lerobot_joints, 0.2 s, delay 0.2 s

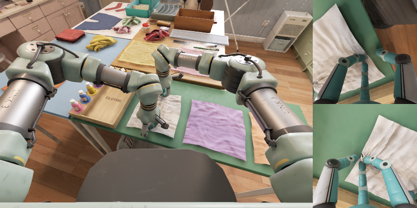R joints 83 9 -96 68 -126 95 48, 590 -31 17, 7 -2 -100, -95 29 -7, 13, tips 0 -26 147, 10 0 145, -5 -5 146. L joints 91 16 -109 112 -119 88 -128, 392 34 17, -6 3 -100, -95 30 6, 30, tips 0 39 147, 7 -3 145, -19 -11 148. Torso joints 325. Base. Head 0 52. Camera 102 0 553, 62 0 -79, 0 -100 0
{"right_j1.pos": 83.2, "right_j2.pos": 9.2, "right_j3.pos": -96.4, "right_j4.pos": 67.5, "right_j5.pos": -126.3, "right_j6.pos": 95.3, "right_j7.pos": 48.1, "right_grip.pos": 9, "right_thumb_x.pos": 0.0, "right_thumb_y.pos": -26.4, "right_thumb_z.pos": 146.6, "right_index_x.pos": 9.8, "right_index_y.pos": -0.3, "right_index_z.pos": 145.3, "right_middle_x.pos": -4.9, "right_middle_y.pos": -5.2, "right_middle_z.pos": 146.2, "left_j1.pos": 90.5, "left_j2.pos": 16.1, "left_j3.pos": -109.0, "left_j4.pos": 111.5, "left_j5.pos": -119.2, "left_j6.pos": 87.9, "left_j7.pos": -127.6, "left_grip.pos": 21, "left_thumb_x.pos": 0.0, "left_thumb_y.pos": 39.0, "left_thumb_z.pos": 146.8, "left_index_x.pos": 6.6, "left_index_y.pos": -3.3, "left_index_z.pos": 145.1, "left_middle_x.pos": -19.4, "left_middle_y.pos": -11.2, "left_middle_z.pos": 148.0, "t1.pos": 325.2, "forward.pos": 0.0, "left.pos": 0.0, "turn_left.pos": 0.0, "pan.pos": 0.0, "tilt.pos": 51.6}

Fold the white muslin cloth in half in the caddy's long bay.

{"right_j1.pos": 83.2, "right_j2.pos": 9.2, "right_j3.pos": -96.4, "right_j4.pos": 67.5, "right_j5.pos": -126.3, "right_j6.pos": 95.4, "right_j7.pos": 48.2, "right_grip.pos": 11, "right_thumb_x.pos": 0.0, "right_thumb_y.pos": -26.2, "right_thumb_z.pos": 146.8, "right_index_x.pos": -5.2, "right_index_y.pos": -2.5, "right_index_z.pos": 137.8, "right_middle_x.pos": 13.0, "right_middle_y.pos": -7.7, "right_middle_z.pos": 136.5, "left_j1.pos": 90.4, "left_j2.pos": 16.1, "left_j3.pos": -109.1, "left_j4.pos": 111.5, "left_j5.pos": -119.1, "left_j6.pos": 87.8, "left_j7.pos": -127.6, "left_grip.pos": 12, "left_thumb_x.pos": 0.0, "left_thumb_y.pos": 39.2, "left_thumb_z.pos": 146.9, "left_index_x.pos": 3.9, "left_index_y.pos": -1.8, "left_index_z.pos": 143.8, "left_middle_x.pos": -4.7, "left_middle_y.pos": -2.7, "left_middle_z.pos": 144.6, "t1.pos": 325.1, "forward.pos": 0.0, "left.pos": 0.2, "turn_left.pos": 0.0, "pan.pos": 0.0, "tilt.pos": 51.6}
